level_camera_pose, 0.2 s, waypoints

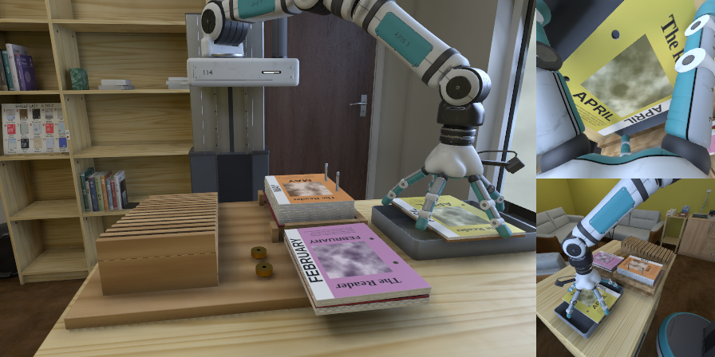R 354 260 654, -2 100 0, -99 -2 -14, 158, tips 0 -117 127, 110 -36 132, 69 95 129, -68 93 131, -111 -36 130. Base. Camera 303, 0 26 96, 100 1 0
R589565413498600500401498486158t500500500i500500500m500500500r500500500l500500500 B500500500

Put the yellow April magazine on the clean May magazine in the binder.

R588567414498600500401498486158i503499496m500501499r498502497l499500500
